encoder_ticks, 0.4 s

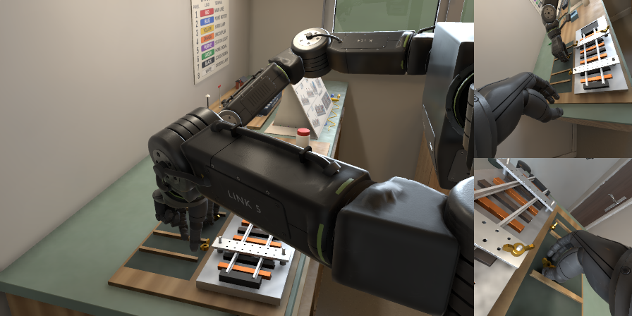R joints 89 18 -119 76 129 -31 -52, 532 16 23, 0 0 -100, 9 100 0, 21, tips 13 22 104, 19 56 105, 5 56 105, -8 34 56, -18 33 51. L joints 84 82 -86 113 106 -56 -29, 453 302 172, 0 0 -100, -58 82 1, 16, tips 13 -25 105, 20 -53 105, 5 -53 105, -9 -34 55, -18 -33 50. Torso joints 751. Base. Camera 248 750 514, 27 -87 -41, -96 -30 0
3059,2253,689,2916,3521,1691,1455,21,13,22,104,19,56,105,5,56,105,-8,34,56,-18,33,51,3007,2984,1074,3335,3251,1410,1714,16,13,-25,105,20,-53,105,5,-53,105,-9,-34,55,-18,-33,50,751,0,0,2048

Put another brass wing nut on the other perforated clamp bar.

3056,2254,690,2915,3521,1692,1453,10,13,27,104,20,50,105,5,50,105,-8,34,55,-18,33,50,3007,2984,1074,3335,3251,1410,1714,16,13,-25,105,20,-53,106,5,-54,106,-9,-34,54,-18,-33,50,751,0,0,2048
